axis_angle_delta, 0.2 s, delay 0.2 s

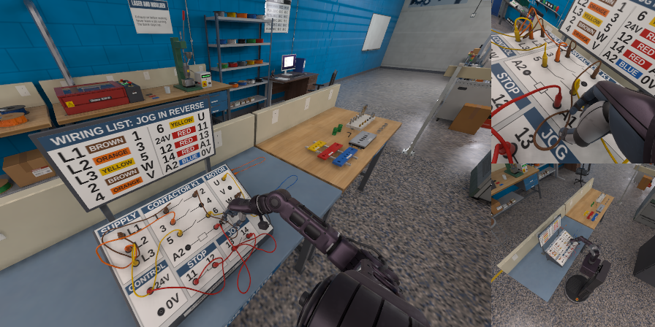R 446 -301 138, 24 29 -93, 87 35 33, 15, tips 12 20 104, 12 58 105, 6 37 62, -8 34 55, -18 33 50. Base. Head -43 35. Camera 115 -64 670, 60 -56 -58, -69 -73 0

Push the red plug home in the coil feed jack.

position: -1.2 -0.1 1.8; rotation: -0.16 -0.98 -0.11 13.1; gripper: 1.5; thumb: 0.1 0.0 0.0; index: 0.0 0.1 0.0; middle: 0.0 0.0 0.0; ring: 0.0 0.0 0.0; little: 0.1 0.0 -0.1
base: 0.0 0.0 0.0
head: 0.2 0.1
